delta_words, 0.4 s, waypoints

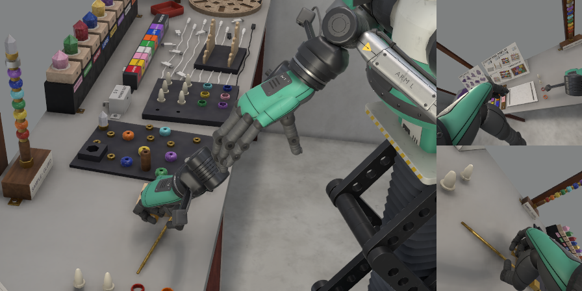R -80 925 1114, 8 97 25, -95 0 32, 11, tips 17 29 107, 17 65 108, 6 44 74, -10 40 66, -21 39 60. L 79 576 868, 0 100 0, 97 0 23, 96, tips 15 12 123, 21 -106 124, 4 -106 125, -13 -107 122, -28 -104 102. Base. Camera 1751, 2 55 84, 100 -4 0

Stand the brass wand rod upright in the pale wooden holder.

R right 1 down 28 near 1 tipaway 0 close 1t500500500i500500500m500500500r500500500l500500500 L right 0 B500500500
